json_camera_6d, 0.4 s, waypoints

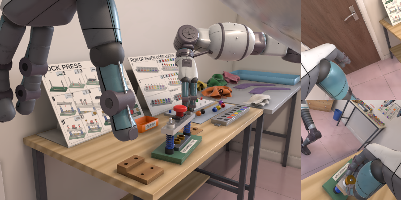R 134 17 968, -1 97 25, -14 24 -96, 20, tips 17 38 153, 34 77 154, 9 79 155. L -87 11 280, -1 97 24, 88 13 -45, 119, tips 22 14 152, 30 -130 154, 6 -130 154. Base. Camera 387, 2 -97 -24
{"right": {"position": [0.134, 0.017, 0.968], "rotation": [0.989, 0.048, -0.137, -0.145, 0.241, -0.960], "gripper": 0.020, "thumb": [0.017, 0.038, 0.153], "index": [0.034, 0.077, 0.154], "middle": [0.009, 0.079, 0.155]}, "left": {"position": [-0.087, 0.011, 0.280], "rotation": [0.469, -0.208, 0.858, 0.883, 0.127, -0.451], "gripper": 0.119, "thumb": [0.022, 0.014, 0.152], "index": [0.030, -0.130, 0.154], "middle": [0.006, -0.130, 0.154]}, "base": [0.000, 0.000, 0.000]}

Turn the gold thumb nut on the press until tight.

{"right": {"position": [0.135, 0.017, 0.968], "rotation": [0.901, 0.120, -0.417, -0.434, 0.212, -0.875], "gripper": 0.005, "thumb": [0.027, 0.062, 0.146], "index": [0.032, 0.066, 0.151], "middle": [0.008, 0.066, 0.150]}, "left": {"position": [-0.087, 0.012, 0.280], "rotation": [0.469, -0.208, 0.859, 0.883, 0.126, -0.452], "gripper": 0.119, "thumb": [0.022, 0.014, 0.152], "index": [0.030, -0.130, 0.154], "middle": [0.006, -0.130, 0.154]}, "base": [0.000, 0.000, 0.000]}
